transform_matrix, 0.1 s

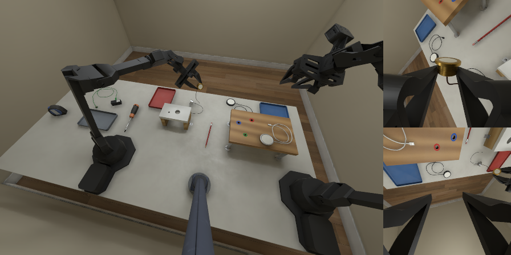R 343 -239 1137, 48 29 -83, -11 96 27, 49. L 450 95 978, 5 -70 -71, -67 50 -55, 26. Camera -93 15 1434, 52 11 -85, 22 -98 0
right matrix: -0.868 -0.113 0.484 0.343 0.038 0.956 0.291 -0.239 -0.496 0.271 -0.825 1.137; gripper: 0.049
left matrix: -0.741 -0.670 0.052 0.450 -0.503 0.502 -0.704 0.095 0.445 -0.548 -0.708 0.978; gripper: 0.026

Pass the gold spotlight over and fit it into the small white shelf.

right matrix: -0.815 -0.160 0.557 0.350 0.053 0.937 0.346 -0.193 -0.577 0.311 -0.755 1.144
left matrix: -0.674 -0.731 0.108 0.454 -0.531 0.377 -0.759 0.086 0.514 -0.569 -0.642 0.999; gripper: 0.016
